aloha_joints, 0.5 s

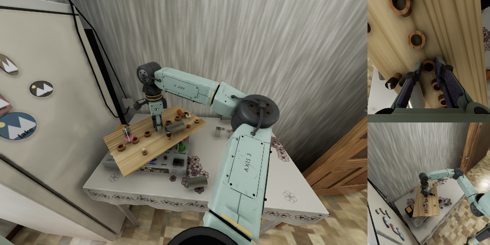R joints 15 110 -79 97 -69 98 -45, 621 298 186, 0 0 -100, 77 64 0, 30. Torso joints 571. Base. Head 20 38. Camera 238 30 563, 74 27 -62, 34 -94 0
[0.259, 1.916, -1.373, 1.687, -1.199, 1.715, -0.778, 0.25, 0.571, 0.000, 0.000, 0.000, 0.350, 0.663]

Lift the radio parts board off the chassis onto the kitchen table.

[0.395, 1.917, -1.332, 1.755, -1.180, 1.731, -0.774, 0.16, 0.571, 0.000, 0.000, 0.000, 0.351, 0.663]
